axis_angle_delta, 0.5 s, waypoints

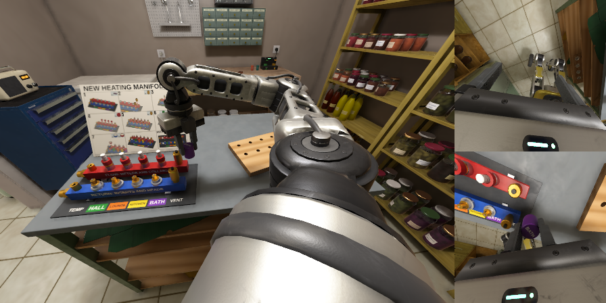R 364 -350 143, 0 0 -100, -37 -93 0, 32. L 306 264 318, 0 0 -100, 0 -100 0, 110. Base. Head -62 38. Camera 81 -76 427, 37 -69 -62, -88 -47 0

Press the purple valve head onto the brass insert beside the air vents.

right position: 6.1 8.5 -0.6; rotation: 0.01 0.00 1.00 31.7; gripper: 2.2
left position: 0.0 0.0 0.0; rotation: -0.91 0.39 0.11 0.1
base: 0.0 0.0 0.0
